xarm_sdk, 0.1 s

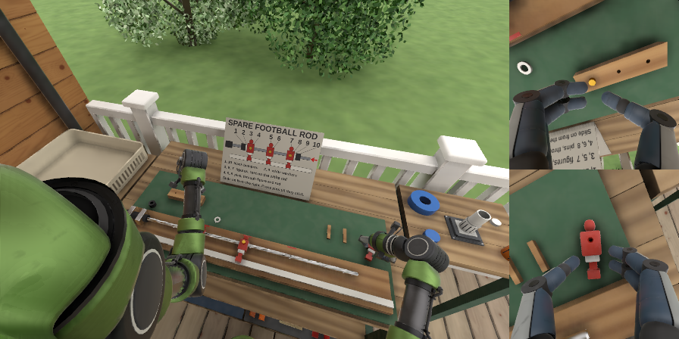R 607 -170 53, 34 -4 -94, -12 -99 0, 42, tips 0 -30 145, 12 29 147, -12 29 146. L 492 538 80, 0 0 -100, 23 97 0, 18, tips 0 18 130, 12 -17 131, -12 -17 131. Base. Head 29 47. Camera 102 39 837, 60 33 -73, 48 -88 0
right.set_servo_cartesian([607.3, -170.3, 52.7, -179.9, -20.2, -7.1])
right.set_gripper_position(283)
right.move_thumb(0.0, -30.1, 145.5)
right.move_index(11.5, 29.2, 146.7)
right.move_middle(-11.5, 28.9, 146.4)
left.set_servo_cartesian([492.0, 538.0, 80.0, -179.8, -0.1, 166.9])
left.set_gripper_position(120)
left.move_thumb(0.0, 18.3, 129.5)
left.move_index(11.5, -16.6, 130.8)
left.move_middle(-11.5, -16.7, 130.7)
base.move(0.0, 0.0, 0.0)
head.move(28.5, 46.9)

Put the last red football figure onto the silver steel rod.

right.set_servo_cartesian([607.5, -170.5, 36.3, -180.0, -20.1, -7.1])
right.set_gripper_position(284)
right.move_thumb(0.0, -29.8, 145.6)
right.move_index(11.5, 29.2, 146.8)
right.move_middle(-11.5, 29.2, 146.4)
left.set_servo_cartesian([492.0, 538.1, 80.0, -179.8, -0.1, 166.9])
left.set_gripper_position(121)
left.move_thumb(0.0, 18.7, 129.8)
left.move_index(11.5, -16.2, 130.9)
left.move_middle(-11.5, -16.4, 130.5)
